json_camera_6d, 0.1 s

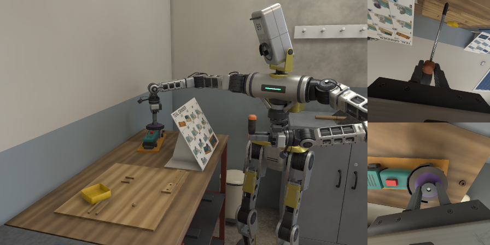R -177 -2 1787, 1 96 27, -19 -26 95, 35. L 271 54 1163, -99 -4 16, -16 27 -95, 26. Base. Camera 584, -1 -96 -27
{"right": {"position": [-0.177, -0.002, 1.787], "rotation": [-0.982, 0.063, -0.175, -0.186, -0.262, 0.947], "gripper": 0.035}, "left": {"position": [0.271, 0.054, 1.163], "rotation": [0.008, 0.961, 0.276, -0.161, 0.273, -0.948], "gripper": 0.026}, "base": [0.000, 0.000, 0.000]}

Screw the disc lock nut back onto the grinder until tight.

{"right": {"position": [-0.178, -0.001, 1.788], "rotation": [-0.947, -0.079, 0.312, 0.322, -0.265, 0.909], "gripper": 0.025}, "left": {"position": [0.270, 0.054, 1.163], "rotation": [0.008, 0.961, 0.275, -0.163, 0.272, -0.948], "gripper": 0.001}, "base": [0.000, 0.000, 0.000]}
